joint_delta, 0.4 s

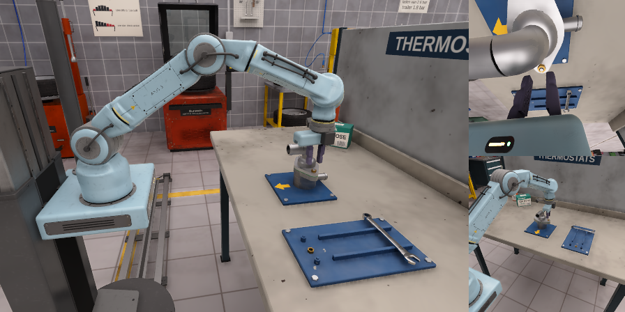R joints 11 49 -3 64 -19 79 47, 689 -142 121, 0 1 -100, 99 11 1, 24. Torso joints 496. Base. Camera 312 -816 440, 17 90 -39, 98 -19 0

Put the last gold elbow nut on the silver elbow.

R554480523526483492434500
